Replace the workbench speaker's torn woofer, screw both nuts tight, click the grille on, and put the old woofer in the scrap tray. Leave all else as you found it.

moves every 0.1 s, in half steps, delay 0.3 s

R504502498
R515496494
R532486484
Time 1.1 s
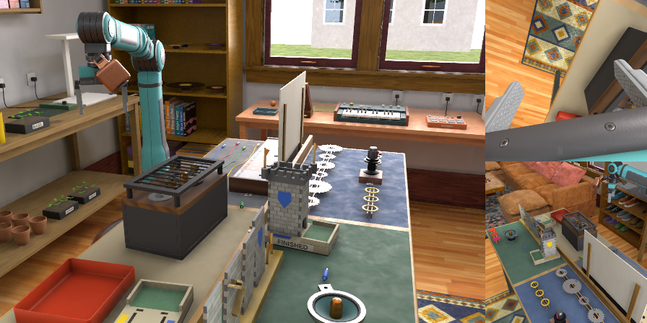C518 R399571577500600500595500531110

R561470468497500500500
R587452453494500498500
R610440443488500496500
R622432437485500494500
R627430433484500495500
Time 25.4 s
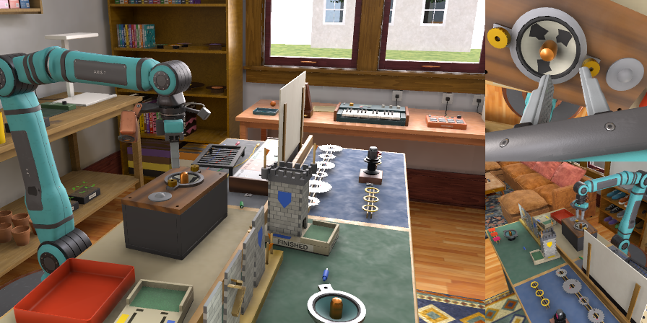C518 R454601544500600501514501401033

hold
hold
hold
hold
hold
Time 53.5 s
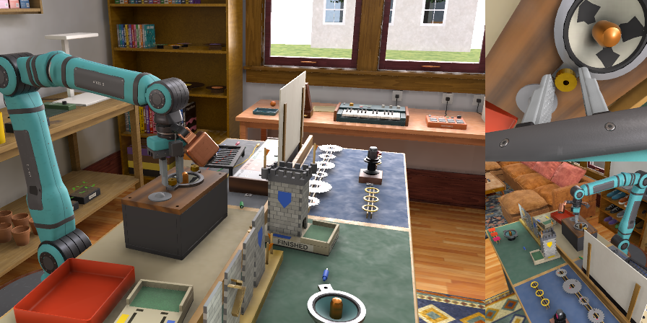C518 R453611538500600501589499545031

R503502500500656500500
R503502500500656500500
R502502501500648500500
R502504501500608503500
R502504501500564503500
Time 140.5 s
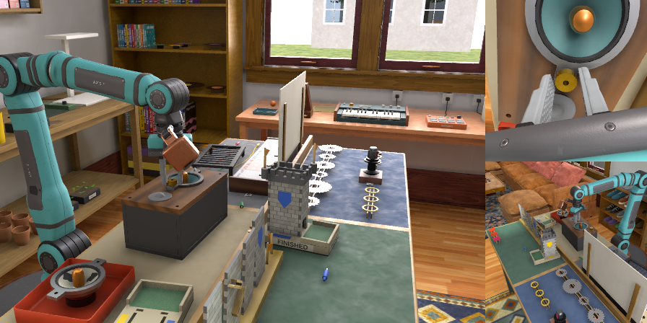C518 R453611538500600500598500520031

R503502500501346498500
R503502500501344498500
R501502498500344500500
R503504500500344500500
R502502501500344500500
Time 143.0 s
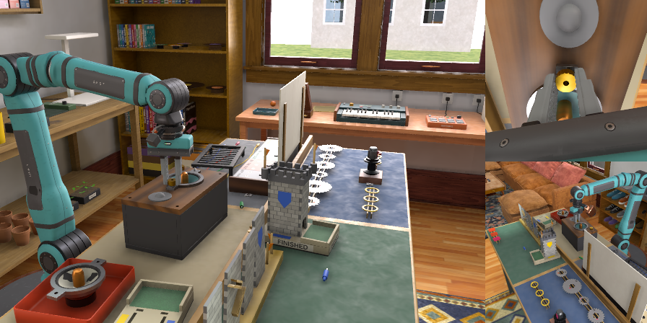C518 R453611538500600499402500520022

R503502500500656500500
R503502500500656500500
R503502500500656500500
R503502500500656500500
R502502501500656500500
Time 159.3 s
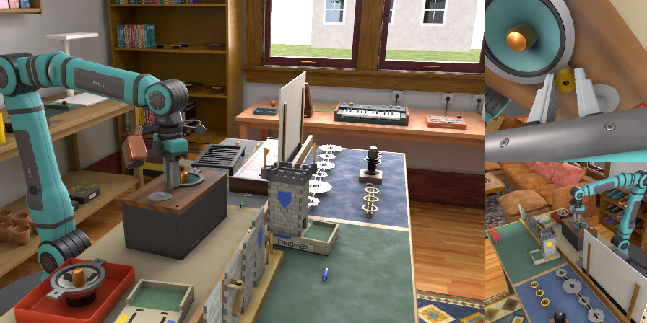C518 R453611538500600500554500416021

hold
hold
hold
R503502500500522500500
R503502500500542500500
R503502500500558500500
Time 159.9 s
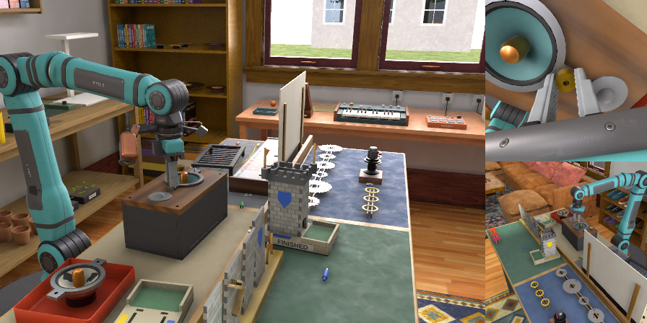C518 R453611538500600500537500407021

R503502500500560500500
R503502500500546500500
hold
hold
R502502501500508500500
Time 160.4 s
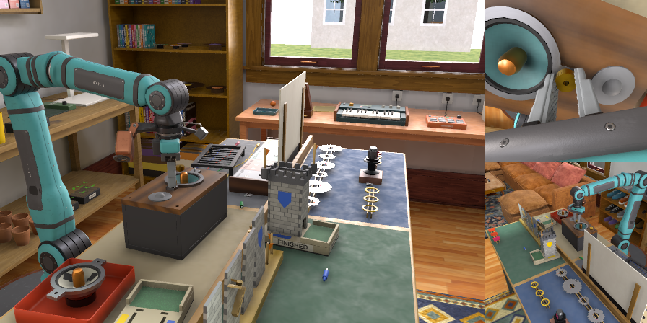C518 R453611538500600500511500401021

hold
hold
R502502501500504500512
hold
hold
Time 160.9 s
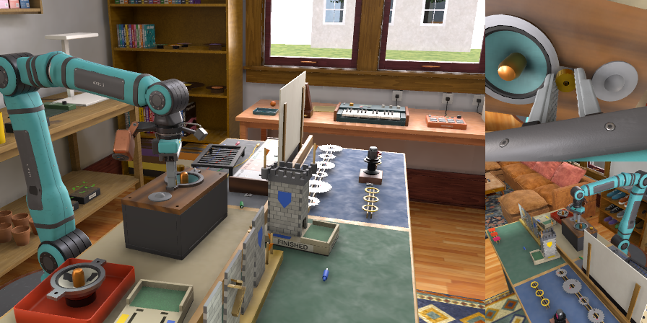C518 R453611538500600500504500400021

hold
R503500500
R503486500
R503470500
R502464504500494500500
R502468511500484500500
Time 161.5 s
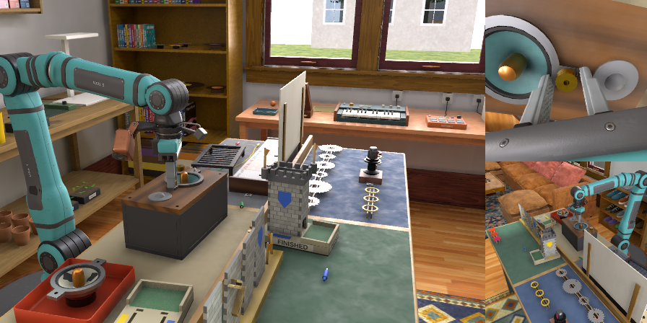C518 R453611538500600500503500400033

R503480520500458500500
R504490525500430500500
R503496532500406500500
R504500538500390500500
R503500542500384500500
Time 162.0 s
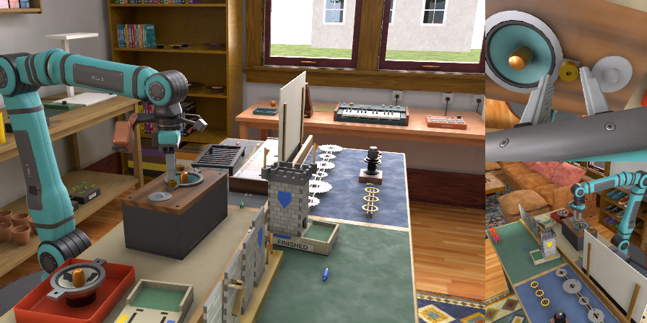C518 R453606539500600500510500400033

R502502544500380500500
R502502544500380500500
R502502544500380500500
R502500544500380500500
R502502544500380500500
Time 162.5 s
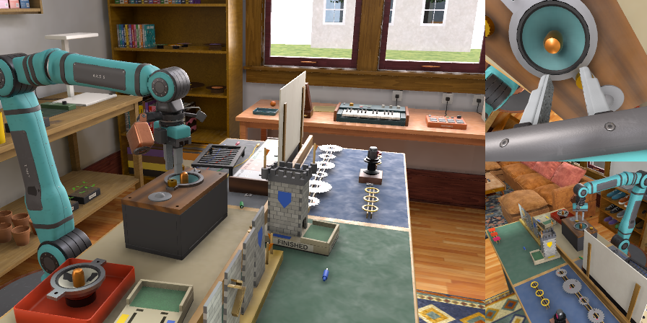C518 R453605546500600500572500430033

R504502545500380500500
R504502545500380500500
R504502545500380500500
R502500544500380500500
R502500544500380500500
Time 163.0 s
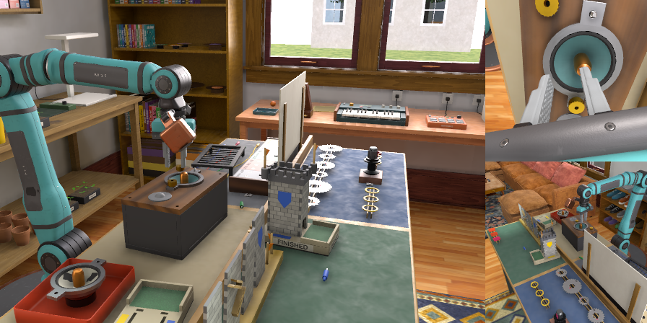C518 R453604554500600500600500504033

R502500544500380500500
R502502544502380501500
R502502544502380501500
R503502542502382501500
R503500540503388500500
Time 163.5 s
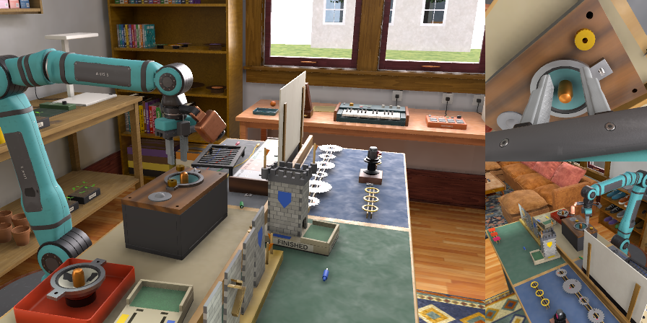C518 R453604563500600499566501575033

R504502535503406500500
R502502527503428500500
R502502517500454500500
hold
hold
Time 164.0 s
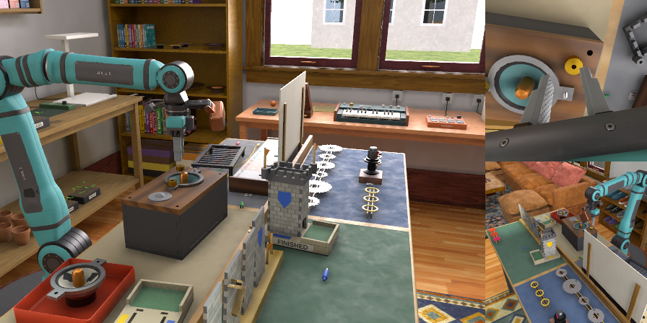C518 R453604571500600500495500600033

hold
hold
hold
R503518500
R503532500
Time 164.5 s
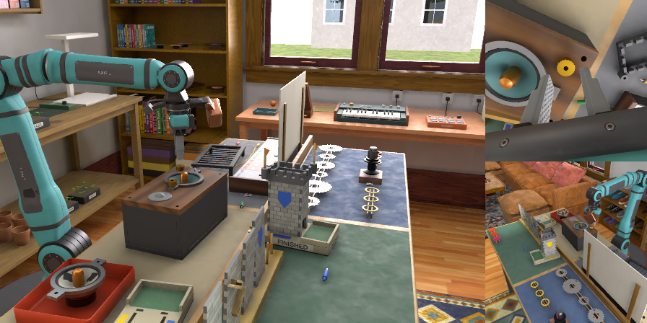C518 R453604573500600500475500597033

R503544500
R503546500
R503542500
R502538501
hold
R502516501
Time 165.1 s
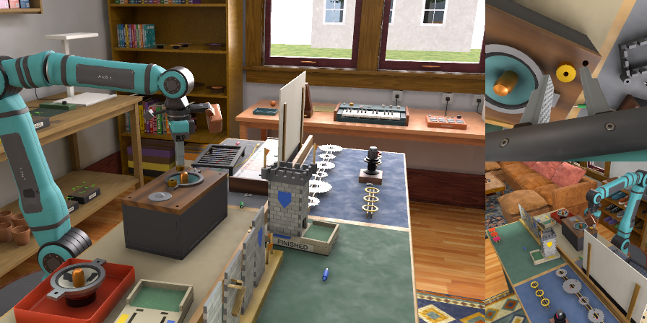C518 R453609573500600500475500597033

hold
R503504500502500501479
hold
hold
R501502498500500500500
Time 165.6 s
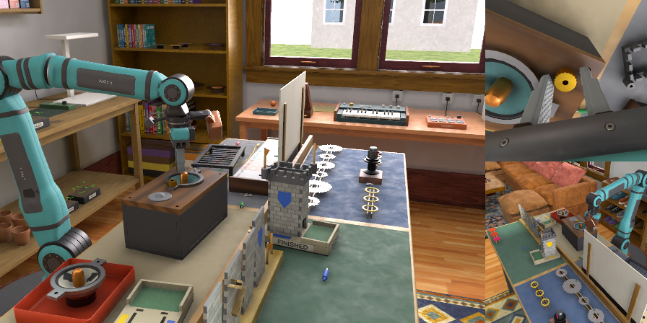C518 R453613573500600500475500597033

hold
hold
hold
R503488500500472500500
R504472501500442500500
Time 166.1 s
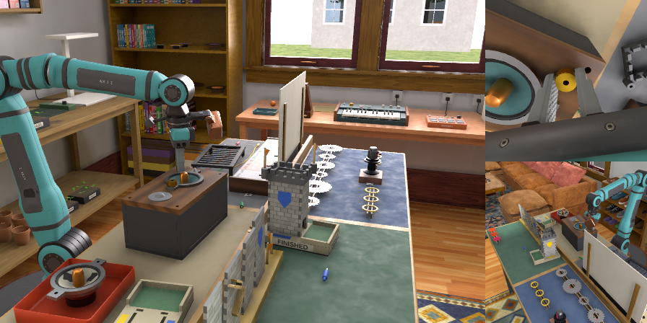C518 R453613573500600500475500597023

R507462498500412500500
R511462496500394500500
R516474492500386500500
R522484491500380500500
R526494489500380500500
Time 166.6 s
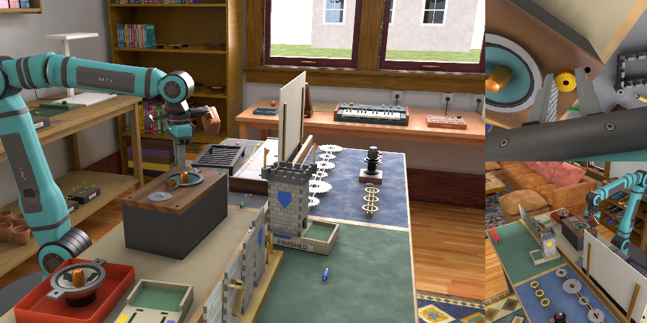C518 R453610573500600500454500589023

R527498488499378502500
R528502486499378502500
R528502486499378502500
R531502486499378502500
R530502487499378502500
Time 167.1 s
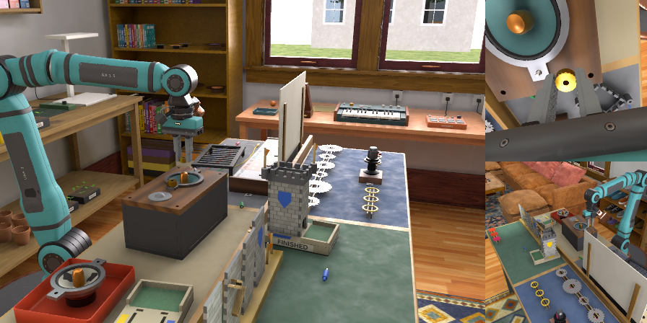C518 R457606571501600500404501529023

R528504486500380500500
R527506488500386500500
R521510488500410500500
R516514492499438502500
R511514496499466502500
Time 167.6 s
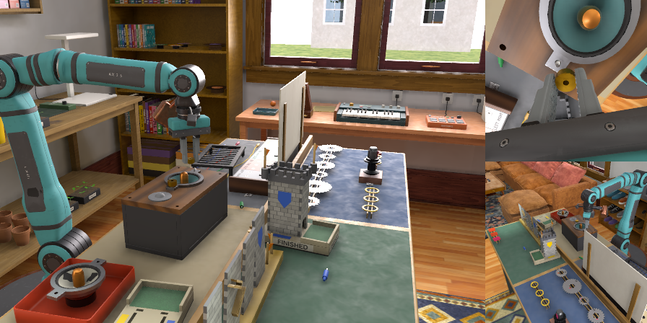C518 R462606569500600500413500450023

R506510499
hold
hold
hold
hold
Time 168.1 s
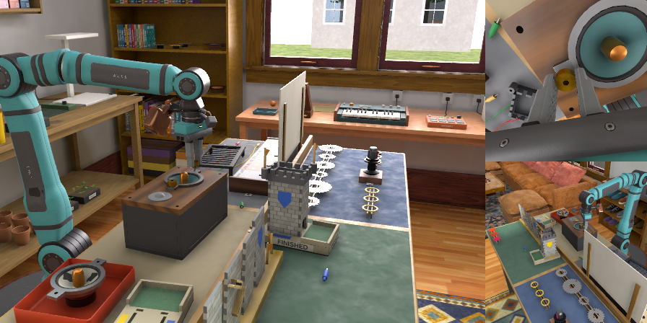C518 R465608567500600500442500418023

R503508500
R501512498
R501516498
R500518500
R502518501
R502518501
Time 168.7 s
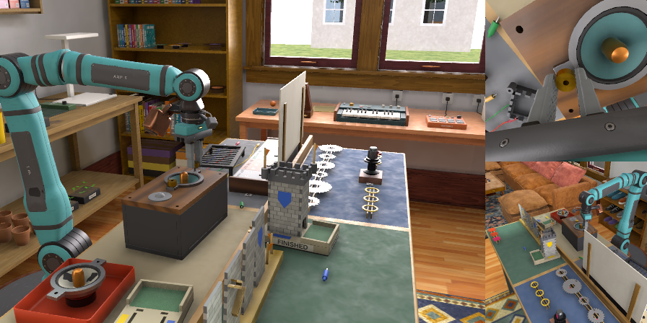C518 R465609567500600500443500418023

hold
R503502500
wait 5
R503504500500546500500
R503504500500592500500
R503506500500632500500
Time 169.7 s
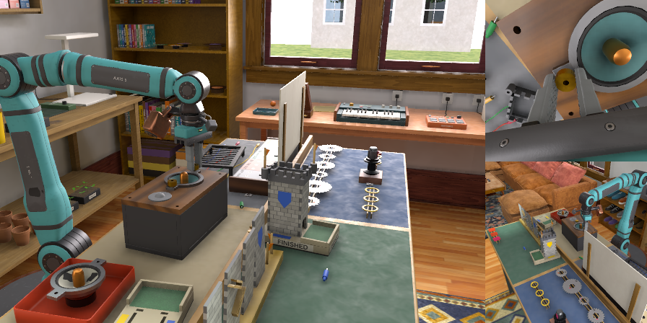C518 R465611567500600500443500418023

R503506500500648500500
R503506500500654500500
R501506498500656500500
R501506498500656500500
R501506498500656500500
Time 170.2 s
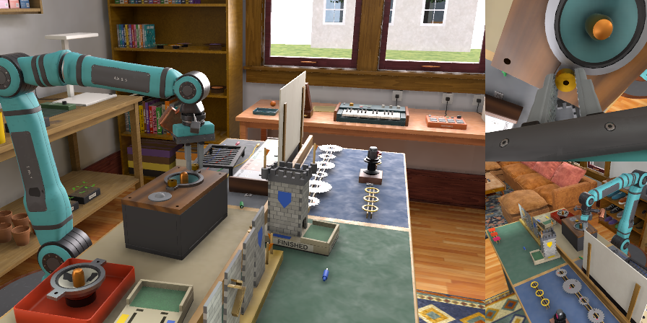C518 R465611567500600500404500471023

R501506498500656500500
R501506498500656500500
R501506498500656500500
R501506498500656500500
R500506500500656500500
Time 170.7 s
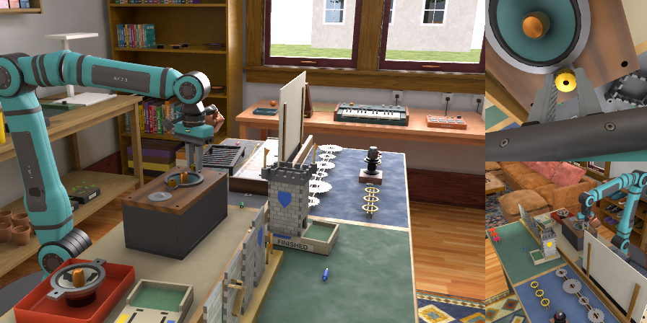C518 R465611567500600500427500569023

R500506500500654500500
R500506500500654500500
R500506500500656500500
R500506500500656500500
R500506500500656500500
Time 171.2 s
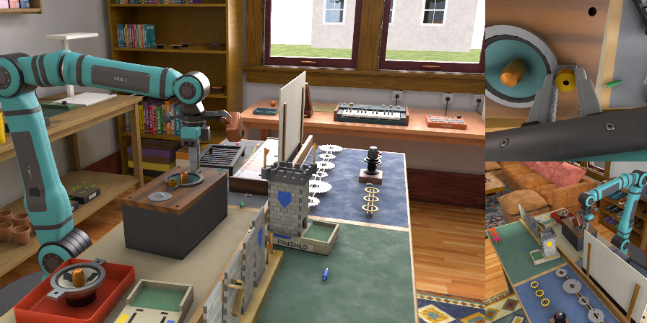C518 R465611567500600500523500597023

R502506501500656500500
R502506501500656500500
R502506501500656500500
R502506501500656500500
R502506501500656500500
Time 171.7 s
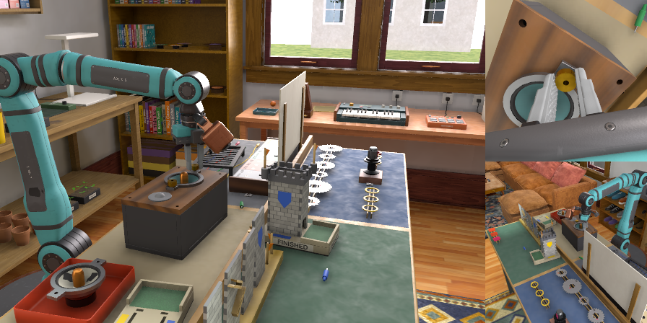C518 R465611567500600500596500529023

R502506501500656500500
R503506500500656500500
R503506500500648500500
R503506500500608500500
R503506500500564500500
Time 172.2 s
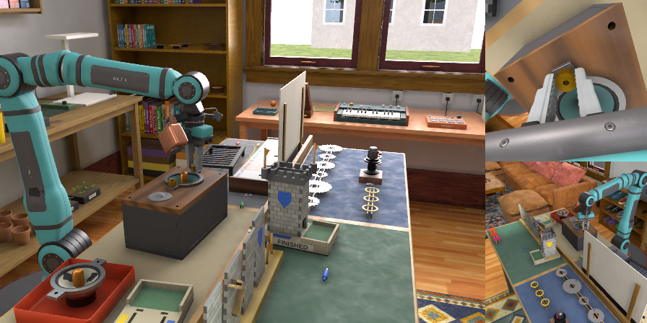C518 R465611567500600500573500431023

hold
hold
hold
hold
R503504500
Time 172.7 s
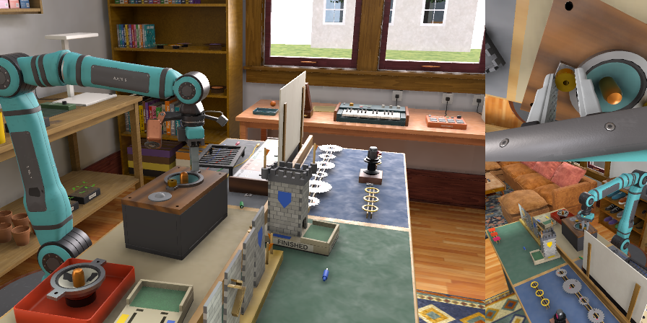C518 R465611567500600500523500403023

hold
hold
hold
R503502500500500500500
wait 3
R503504500500500500510
R503504500500500500508
hold
hold
R502502501
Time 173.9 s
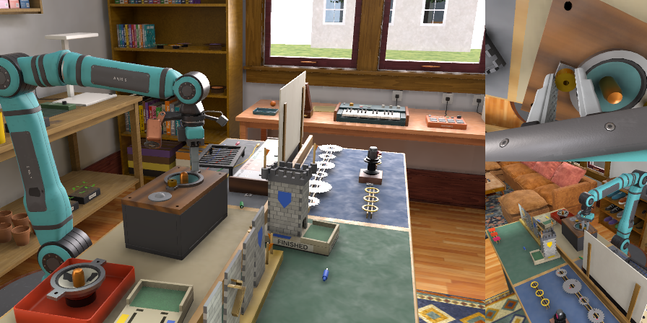C518 R465611567500600500522500402027

R502502501500472500500
R502504501500432500500
R503504500500390500500
R503504500500364500500
R503502500500352500500
R502502501500348500500
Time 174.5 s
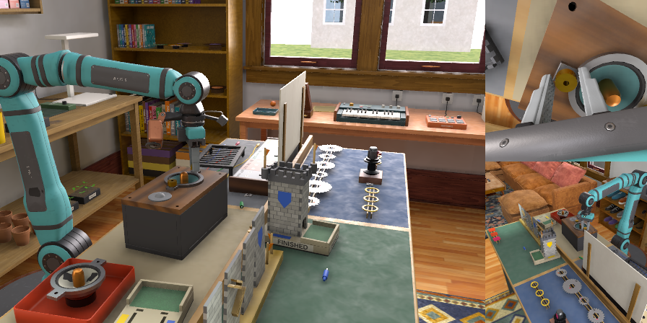C518 R465611567500600500533500406031

R502502501500346500500
R502502501500344500500
R503502500500344500500
R503502500500344500500
R503504500501344498500
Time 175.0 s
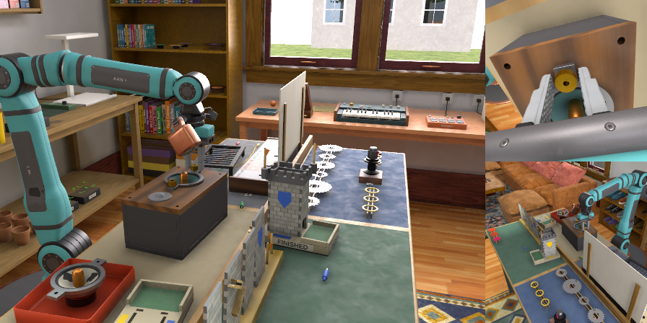C518 R465611567500600500596500473031

R501504498501344498500
R501504498501344498500
R501502498500344500500
R502502501500344500500
R502502501500344500500
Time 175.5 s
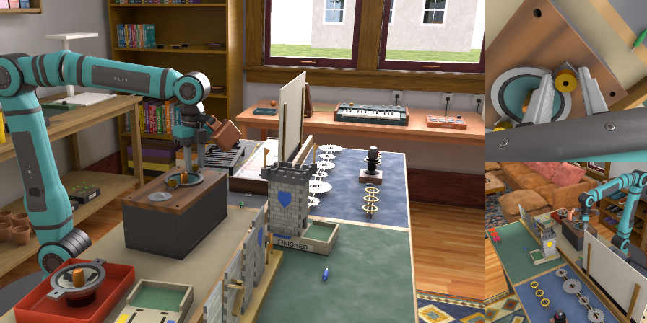C518 R465611567500600500572500570031

R502502501500344500500
R503502500500344500500
R503502500500344500500
R503502500502346501500
R503502500502346501500
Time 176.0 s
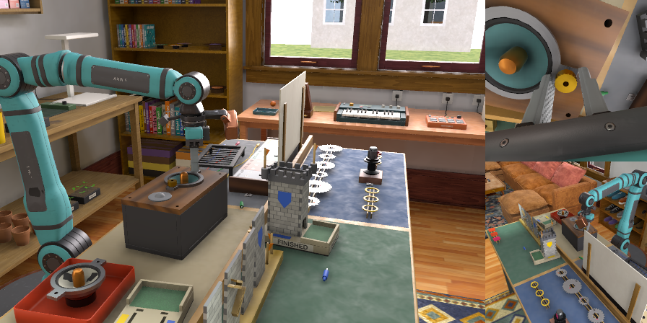C518 R464611567500600500475500597031

R503502500502344501500
R503502500500344500500
R503502500500344500500
R503502500499366502500
R503504500499410502500
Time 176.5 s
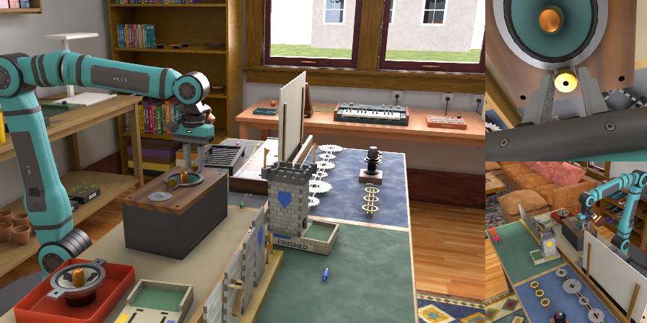C518 R465611567500600500404500527031

R502504501499452502500
hold
R502502501500496500481
R503502500500500500500
hold
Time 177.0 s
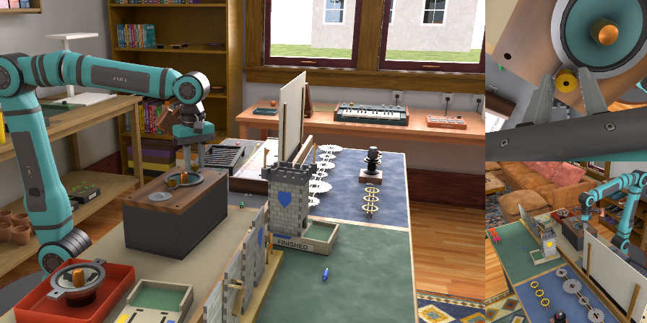C518 R465611567500600500413500450031

hold
R503502500500522500500
R503502500500564500500
R503502500500608500500
R503502500500638500500
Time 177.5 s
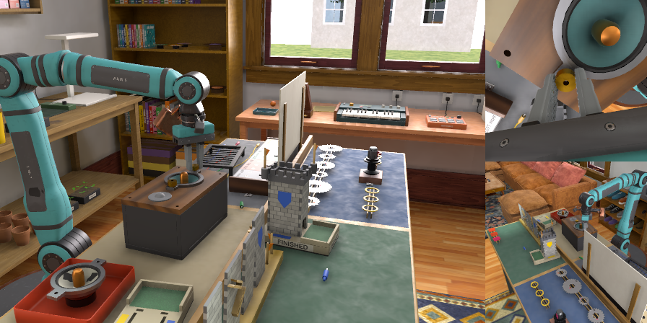C518 R465611567500600500414500448022

R501502498500650500500
R501502498500654500500
R501502498500656500500
R501502498500656500500
R501502498500656500500
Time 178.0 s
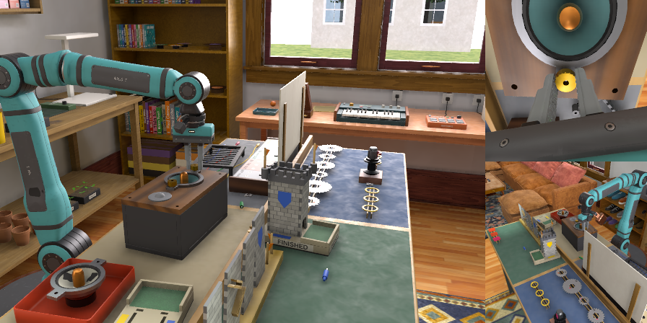C518 R465611567500600500402500521022

R501502498500656500500
R501502498500656500500
R500502500500656500500
R500502500500656500500
R500502500500656500500
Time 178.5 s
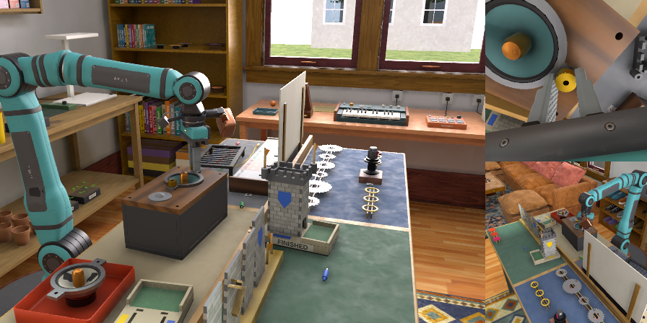C518 R465611567500600500469500595022

R500502500500656500500
R502502501500656500500
R502502501500656500500
R502502501500654500500
R502502501500654500500
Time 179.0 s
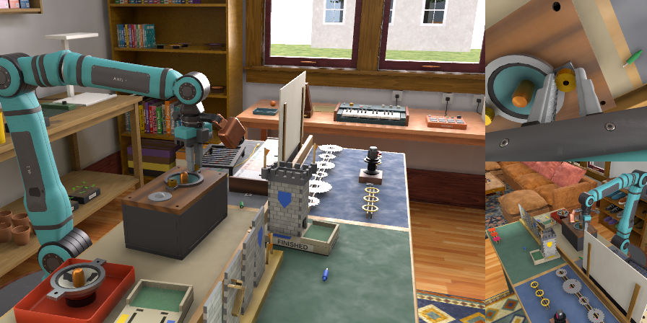C518 R465611567500600500567500574022

R502502501500656500500
R502502501500656500500
R502502501500656500500
R503502500500656500500
R503502500500656500500
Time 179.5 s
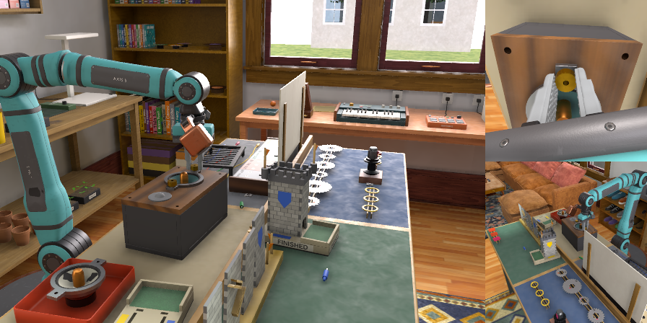C518 R465611567500600500598500479022

R503502500500634500500
R503502500500590500500
hold
R503502500500518500500
hold
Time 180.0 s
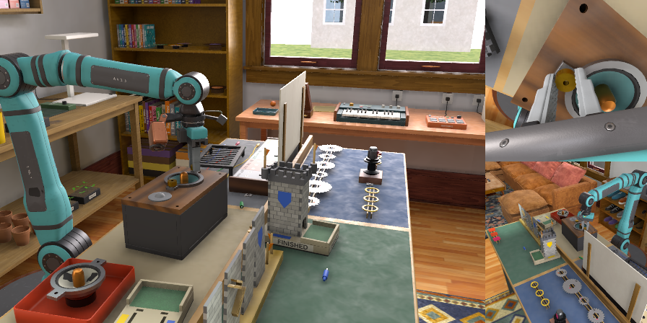C518 R465611567500600500535500406022

hold
hold
R503502500500500500510
R503502500500500500509
hold
hold
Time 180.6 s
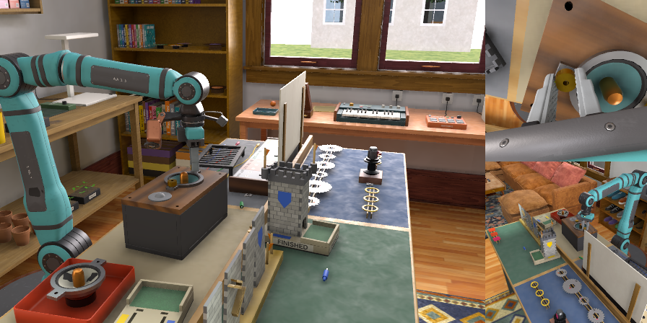C518 R464611567500600500523500403022

R502504501500480500500
R502504501500436500500
R502502501500392500500
R503502500500362500500
R503502500500350500500
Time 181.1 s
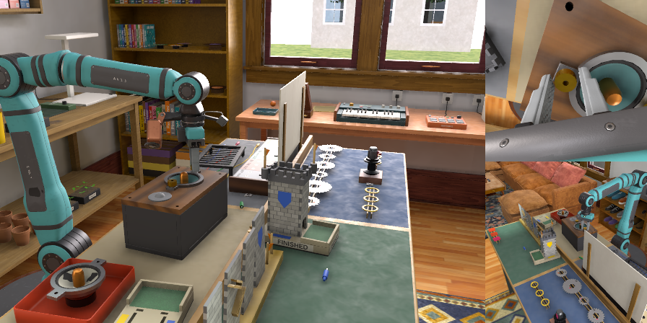C518 R465611567500600500527500404031

R503504500498346499500
R502504501498344499500
R502502501498344499500
R502502501500344500500
R503502500500344500500
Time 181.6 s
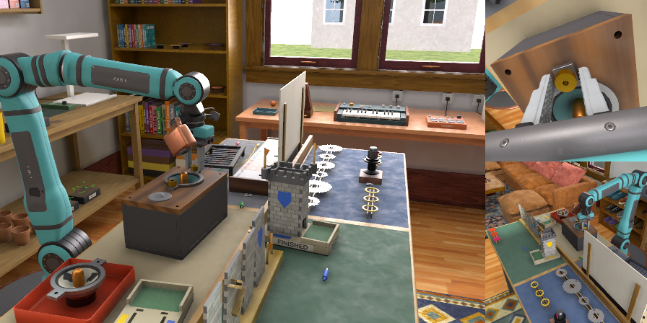C518 R465611567500600500593500462031

R503502500500344500500
R501502498500344500500
R501502498500344500500
R501504498500344500500
R503504500501344498500
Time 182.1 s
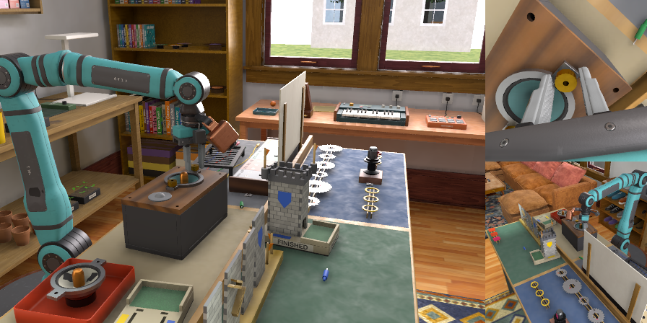C518 R465611567500600500579500562031

R503504500501344498500
R502502501500344500500
R502502501500344500500
R502502501500344500500
R503502500502344501500
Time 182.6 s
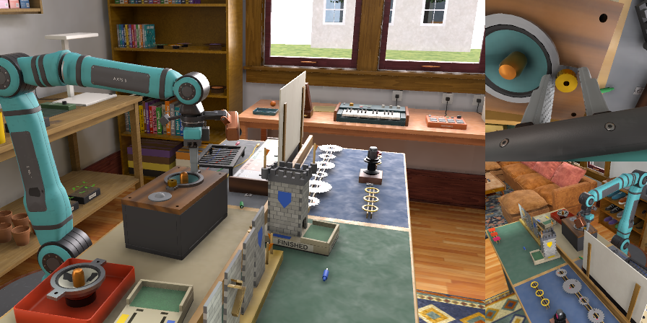C518 R465611567500600500486500599031

R503502500500344503500
R503502500499344502500
R503504500499344502500
R503504500500344500500
R503504500500366500500
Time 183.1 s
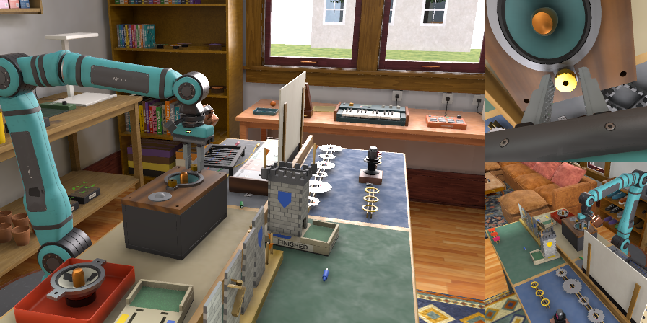C518 R465611567500600500407500537031

R503502500500410500500
hold
hold
R502502501499496502481
hold
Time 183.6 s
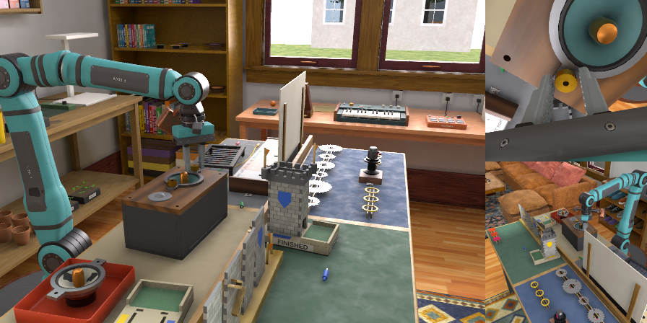C518 R465611567501600500412501452031

hold
hold
R503504500502520501500
R503504500502564501500
R503504500500608500500
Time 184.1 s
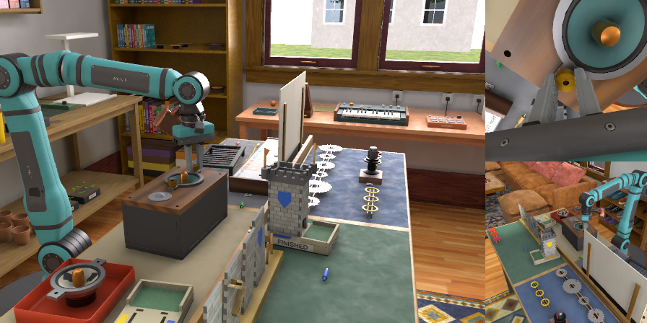C518 R465611567500600500414500448021

R503504500500638500500
R503504500500650500500
R503504500500654500500
R503504500500656500500
R503504500500656500500
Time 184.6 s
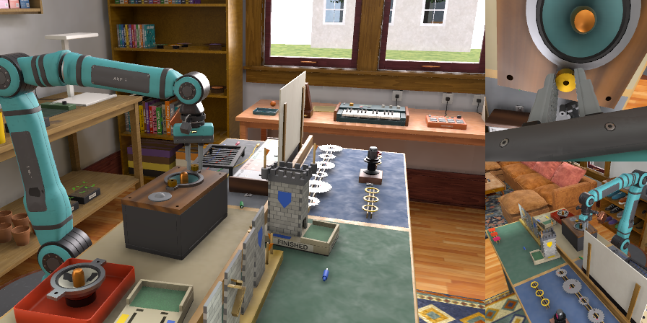C518 R465611567500600500400500500021

R503504500500656500500
R503504500500656500500
R503504500500656500500
R503504500500656500500
R502504501500656500500
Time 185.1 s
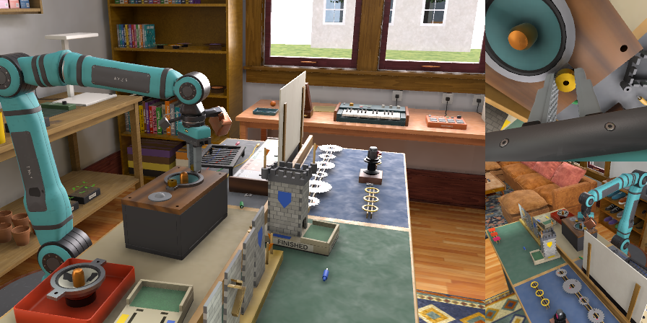C518 R465611567500600500450500587021

R502504501500656500500
R502504501500656500500
R502504501500656500500
R503504500500656500500
R503504500500654500500
